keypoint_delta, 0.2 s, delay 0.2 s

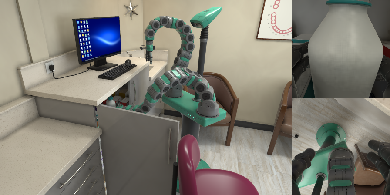R 25 440 1742, 0 100 0, -23 0 97, 89, tips 0 -54 146, 12 53 147, -12 53 147. L -327 771 1521, -92 0 39, 39 0 92, 94, tips 0 56 145, 12 -55 146, -12 -54 146. Camera 1641, 0 41 91, 100 0 0

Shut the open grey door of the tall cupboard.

R500500500501500496499500504t500500500i500501500m500501500 L529500486502499505497499497t500500500i500500500m500500500
